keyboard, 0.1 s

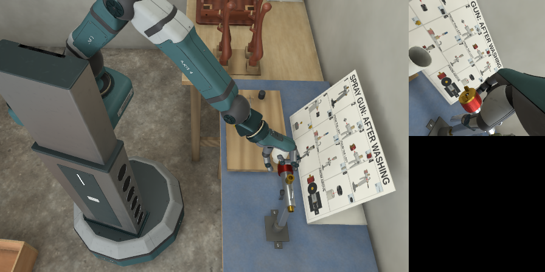R 236 833 446, 15 91 -38, 98 -18 -5, 31, tips 16 19 125, 15 85 126, 6 44 74. Base. Camera 1831, 2 83 55, 100 -2 0

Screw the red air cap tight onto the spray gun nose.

> d15 f2 w1 i1 q1 j3 x3
